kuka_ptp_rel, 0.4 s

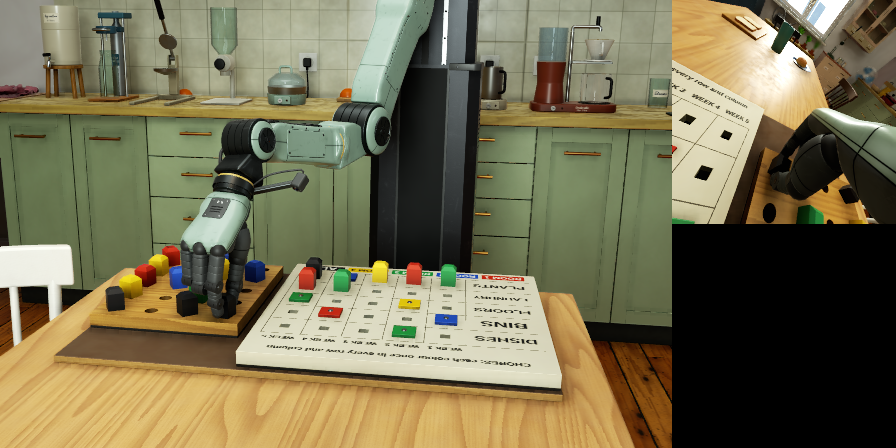R joints 20 27 72 8 -62 -13, 737 -187 57, 1 0 -100, 99 -14 1, 11, tips 19 35 149, 21 76 151, 8 53 90, -13 48 80. Torso joints 648. Camera 1775 248 463, -94 -23 -25, -24 97 1

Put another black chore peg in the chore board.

PTP_REL {A1 0.00, A2 0.03, A3 0.77, A4 -0.05, A5 -0.78, A6 0.12}
GRIP(0.0)
SET_thumb({thumb_x 1.0, thumb_y 15.2, thumb_z -3.2})
SET_index({index_x 2.2, index_y -12.8, index_z -3.7})
SET_middle({middle_x 0.2, middle_y -0.3, middle_z -6.1})
SET_ring({ring_x 0.0, ring_y 0.0, ring_z -5.3})
